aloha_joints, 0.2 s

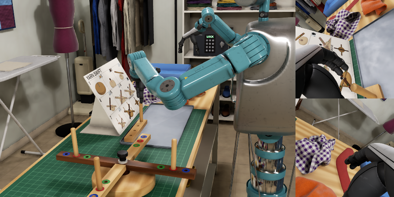R joints 57 50 -22 116 47 -107 42, 505 -335 276, 0 0 -100, 98 -20 0, 96, tips 15 -12 123, 21 106 124, 4 106 125. L joints 61 30 -46 87 68 -74 -17, 560 125 140, 0 0 -100, -54 84 0, 70, tips 15 -4 124, 24 -89 125, 7 -89 125. Torso joints 321. Base. Camera -201 1489 624, 45 -84 -30, -89 -46 -3
[1.068, 0.525, -0.808, 1.521, 1.184, -1.288, -0.303, 0.73, 0.015, -0.004, 0.124, 0.024, -0.089, 0.125, 0.007, -0.089, 0.125, 0.994, 0.876, -0.381, 2.023, 0.827, -1.862, 0.739, 1.00, 0.015, -0.012, 0.123, 0.021, 0.106, 0.124, 0.004, 0.106, 0.125, 0.321, 0.000, 0.000, 0.000]

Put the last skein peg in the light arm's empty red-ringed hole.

[1.049, 0.527, -0.810, 1.517, 1.175, -1.264, -0.317, 0.61, 0.016, -0.012, 0.124, 0.024, -0.081, 0.125, 0.007, -0.080, 0.125, 0.994, 0.875, -0.381, 2.023, 0.827, -1.862, 0.739, 1.00, 0.015, -0.012, 0.123, 0.021, 0.106, 0.124, 0.004, 0.106, 0.125, 0.321, 0.000, 0.000, 0.000]
